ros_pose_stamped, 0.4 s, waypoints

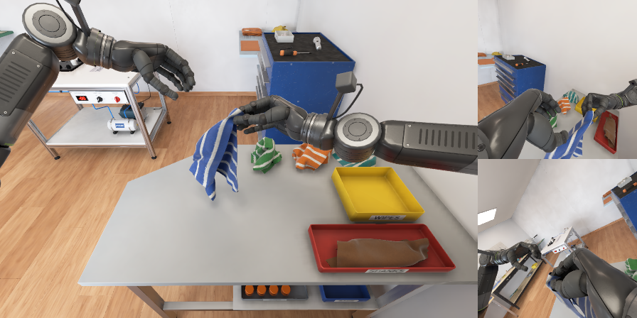R 489 -1 334, -6 98 -17, 100 7 5, 0, tips 15 41 124, 23 51 126, 4 47 125, -13 47 122, -28 49 109. L 536 123 378, -33 -67 -66, -83 54 -14, 37, tips 15 -21 124, 21 -73 125, 4 -72 125, -13 -73 122, -28 -73 110. Base. Head 0 40. Camera 104 0 572, 73 0 -68, 0 -100 0
right_pose: {position: {x: 0.4886, y: -0.0009, z: 0.3339}, orientation: {x: -0.510, y: -0.572, z: -0.452, w: 0.456}}
right_gripper: {position: 0.0000}
right_thumb: {thumb_x: 0.0146, thumb_y: 0.0414, thumb_z: 0.1244}
right_index: {index_x: 0.0225, index_y: 0.0512, index_z: 0.1259}
right_middle: {middle_x: 0.0041, middle_y: 0.0475, middle_z: 0.1250}
right_ring: {ring_x: -0.0127, ring_y: 0.0473, ring_z: 0.1216}
right_little: {little_x: -0.0281, little_y: 0.0490, little_z: 0.1094}
left_pose: {position: {x: 0.5363, y: 0.1231, z: 0.3775}, orientation: {x: 0.412, y: -0.813, z: 0.249, w: 0.327}}
left_gripper: {position: 0.0366}
left_thumb: {thumb_x: 0.0150, thumb_y: -0.0207, thumb_z: 0.1241}
left_index: {index_x: 0.0207, index_y: -0.0726, index_z: 0.1249}
left_middle: {middle_x: 0.0042, middle_y: -0.0722, middle_z: 0.1250}
left_ring: {ring_x: -0.0127, ring_y: -0.0730, ring_z: 0.1215}
left_little: {little_x: -0.0278, little_y: -0.0728, little_z: 0.1096}
base: {forward: 0.0000, left: 0.0000, turn_left: 0.000}
head: {pan: 0.001, tilt: 0.697}

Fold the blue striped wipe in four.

right_pose: {position: {x: 0.4912, y: -0.0162, z: 0.3556}, orientation: {x: -0.536, y: -0.628, z: -0.398, w: 0.400}}
right_thumb: {thumb_x: 0.0177, thumb_y: 0.0639, thumb_z: 0.1142}
right_index: {index_x: 0.0197, index_y: 0.0367, index_z: 0.1197}
right_middle: {middle_x: 0.0043, middle_y: 0.0426, middle_z: 0.1222}
right_ring: {ring_x: -0.0127, ring_y: 0.0475, ring_z: 0.1216}
right_little: {little_x: -0.0280, little_y: 0.0499, little_z: 0.1094}
left_pose: {position: {x: 0.5280, y: 0.1609, z: 0.3474}, orientation: {x: 0.440, y: -0.762, z: 0.291, w: 0.375}}
left_gripper: {position: 0.0367}
left_thumb: {thumb_x: 0.0150, thumb_y: -0.0211, thumb_z: 0.1243}
left_index: {index_x: 0.0209, index_y: -0.0730, index_z: 0.1253}
left_middle: {middle_x: 0.0042, middle_y: -0.0729, middle_z: 0.1250}
left_ring: {ring_x: -0.0132, ring_y: -0.0733, ring_z: 0.1216}
left_little: {little_x: -0.0272, little_y: -0.0749, little_z: 0.1094}
base: {forward: -0.0001, left: 0.0000, turn_left: 0.000}
